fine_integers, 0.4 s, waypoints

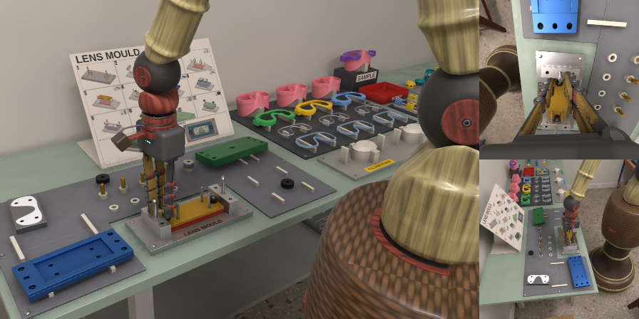R 526 -72 59, 0 0 -100, 91 -42 0, 24. Base. Camera 108 604 573, 32 -83 -46, -93 -38 4
52559,-7165,5945,26462,16922,-79,2426,0,0,0

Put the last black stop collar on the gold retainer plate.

53178,-5817,9958,26504,16786,12,6430,7,-2,0
